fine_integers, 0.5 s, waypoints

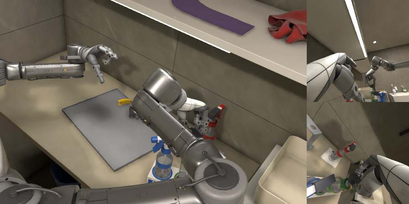R 655 -190 276, 1 -41 -91, 100 -4 2, 16, tips 16 32 134, 25 65 135, 5 65 135, -11 47 60. L 603 219 308, -11 -96 -27, -36 29 -89, 74, tips 9 10 133, 16 -113 134, 7 -47 81, -11 -43 72. Base. Camera 29 -606 976, 55 55 -63, 75 -65 10
65472,-18994,27637,20286,19405,-4038,1630,1554,3216,13406,2525,6451,13539,481,6482,13478,-1092,4701,6011,60302,21908,30788,3292,-22623,16717,7386,874,1015,13297,1647,-11256,13394,671,-4726,8064,-1076,-4340,7165,0,0,0

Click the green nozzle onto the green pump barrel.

65588,-19105,27473,19926,18976,-4259,157,1850,7990,10901,2094,3948,12369,483,4210,12219,-1091,4707,6010,60358,21908,30752,3289,-22622,16721,7435,837,1124,13306,1631,-11274,13465,666,-4744,8058,-1074,-4340,7154,-9,-2,0
